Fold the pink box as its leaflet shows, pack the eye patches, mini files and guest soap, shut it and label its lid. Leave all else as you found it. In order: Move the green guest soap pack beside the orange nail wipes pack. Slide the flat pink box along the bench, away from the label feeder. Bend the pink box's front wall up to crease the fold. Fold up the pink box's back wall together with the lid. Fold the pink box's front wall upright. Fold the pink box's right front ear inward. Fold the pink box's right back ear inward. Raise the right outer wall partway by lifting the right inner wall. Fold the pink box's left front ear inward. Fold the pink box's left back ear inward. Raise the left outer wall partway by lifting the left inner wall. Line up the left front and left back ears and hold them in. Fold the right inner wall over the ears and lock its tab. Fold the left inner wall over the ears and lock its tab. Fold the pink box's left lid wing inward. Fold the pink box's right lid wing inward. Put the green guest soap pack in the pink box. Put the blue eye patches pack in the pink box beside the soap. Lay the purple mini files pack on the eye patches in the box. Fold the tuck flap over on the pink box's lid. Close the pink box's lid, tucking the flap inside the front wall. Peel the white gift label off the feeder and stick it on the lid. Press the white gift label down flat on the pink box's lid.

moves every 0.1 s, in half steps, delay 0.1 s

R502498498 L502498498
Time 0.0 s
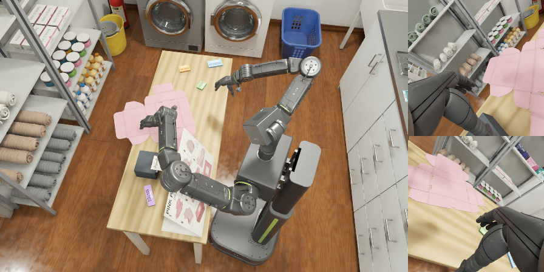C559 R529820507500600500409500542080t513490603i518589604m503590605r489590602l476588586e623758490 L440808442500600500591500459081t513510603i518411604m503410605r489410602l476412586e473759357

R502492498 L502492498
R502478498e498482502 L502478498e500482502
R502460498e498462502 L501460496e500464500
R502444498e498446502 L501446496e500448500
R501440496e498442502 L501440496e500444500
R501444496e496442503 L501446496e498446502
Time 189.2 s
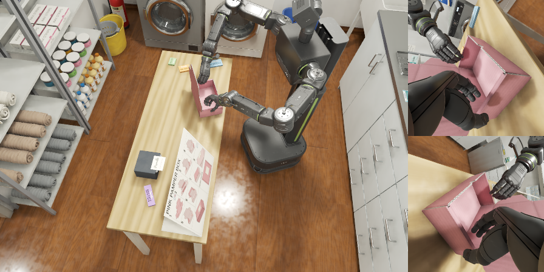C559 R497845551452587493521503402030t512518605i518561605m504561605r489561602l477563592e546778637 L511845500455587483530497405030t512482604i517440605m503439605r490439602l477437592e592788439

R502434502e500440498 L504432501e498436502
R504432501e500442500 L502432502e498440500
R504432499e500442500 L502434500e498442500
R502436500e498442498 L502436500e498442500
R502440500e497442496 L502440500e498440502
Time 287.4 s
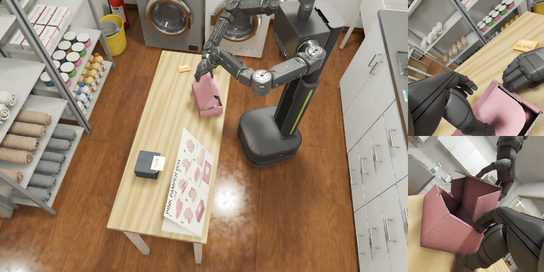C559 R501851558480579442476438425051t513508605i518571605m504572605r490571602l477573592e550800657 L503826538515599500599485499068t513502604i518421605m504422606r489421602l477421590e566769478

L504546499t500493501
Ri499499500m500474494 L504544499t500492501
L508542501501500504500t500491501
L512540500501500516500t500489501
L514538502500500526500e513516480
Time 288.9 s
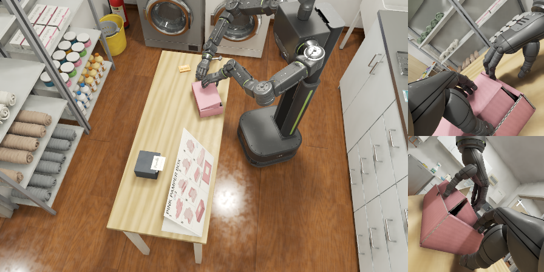C559 R500851558480579442476439425050t513508605i518570605m504571605r490571602l477573592e550800657 L511843539484599500599516500064t512498605i517420605m503421605r489421602l477421590e571782473

L500500498500500502500t501493500
L511498492501500508500
L526496487500500512500t501494500
L539494489500500512500
L546494496t500499500
L547494504t500505500e508498488
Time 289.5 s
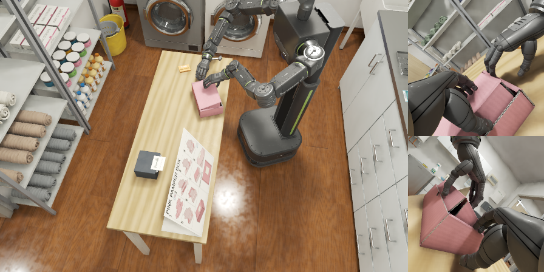C559 R500851558480579442476438425050t513508605i518571605m504571605r490571602l477573592e550800657 L514842538480598500598520500058t513493605i517422605m503422605r489421602l477421590e573783470

L546496508500502498500t500507500e505498493
L540508509501500494500e502500498
L532522507500500490500i501502501m500501501e502512502
Ri500500501 L523530504e501514504
L515532504
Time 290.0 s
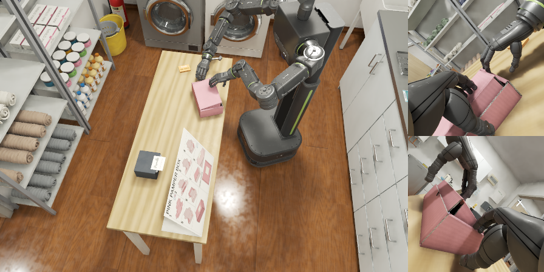C559 R500851558480579442476438425050t513508605i518571605m504571605r490571602l477573592e550800657 L522842539480598500598520500066t513499605i518420605m503420605r489421602l477421590e575784469

L511530502m500503500
L508528501i500502500m500504500
hold
Ri500499500 L502512500m500504500
Ri500499499 Li499499500
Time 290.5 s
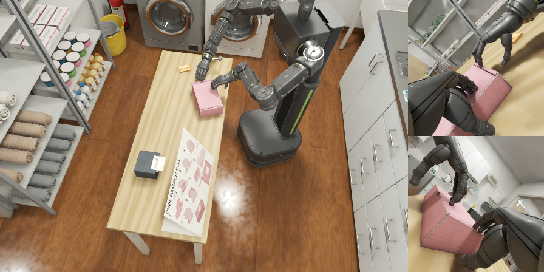C559 R500851558480579442476438425051t513508605i518571606m504571605r490571602l477573592e550800657 L525848540482598500598518500065t513499605i518423606m503420605r489421602l477421590e575787469

hold
Rm500475494
hold
R502520500t500502500m500484498r500497500l500498500 L502496498i500501499m500504500r500502500l500503501
R502498500t500507500m500488500r500492500l500493500 L503460491500502498500t500494499i500507499m500509500r500508500l500509501
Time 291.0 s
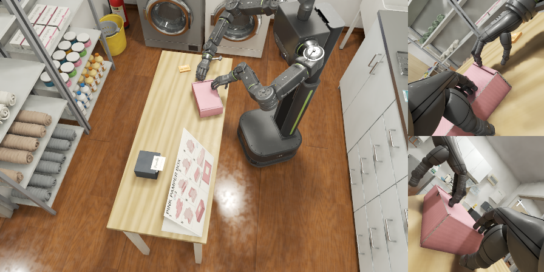C559 R501851558480579442476438425050t513508605i518571605m503571605r490571602l477573592e550800657 L525848540482598500598518500065t513499605i517422606m503421605r489421602l477421590e575787469

R500472502t500511500m500487500r500488500l500489500 L507426481t500491499i500511500m500512500r500511500l500512501e507448472
R497448509504502497500t500510500m500488500r500495500l500491500 L522420450501502494500t500490499i500513500m500512500r500511500l500511500
R495430519500506500500t500504499i500496500m501500499l500499500 L543438416501504492500t500489500i500513500m500512500r500512500l500511500
R494430536498510500500t501509498i500490500m501502500r500498500l500499500 L559462391500506488500t500488500i500512500m500511500r500512500l500505500
R488438549496512503500t500502500i500495500m500497500r500496500l500498500 L564474378500506488500t500489500i500504500m500505500r500506500l500505500e612458404
